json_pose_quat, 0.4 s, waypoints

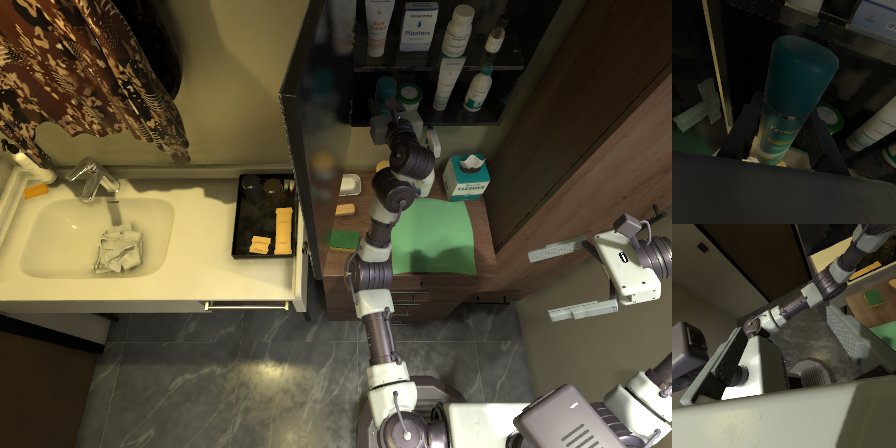R 313 -11 599, -10 86 -50, 97 -3 -25, 104. L 807 230 512, 95 20 -23, 21 -98 0, 47. Camera 116 336 1233, 44 1 -90, 0 -100 -1
{"right": {"position": [0.313, -0.011, 0.599], "rotation": [0.418, -0.663, -0.556, -0.277], "gripper": 0.104}, "left": {"position": [0.807, 0.230, 0.512], "rotation": [0.066, -0.779, -0.080, -0.619], "gripper": 0.047}}

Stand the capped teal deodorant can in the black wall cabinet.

{"left": {"position": [0.836, 0.235, 0.511], "rotation": [0.054, -0.779, -0.070, -0.621], "gripper": 0.038}}
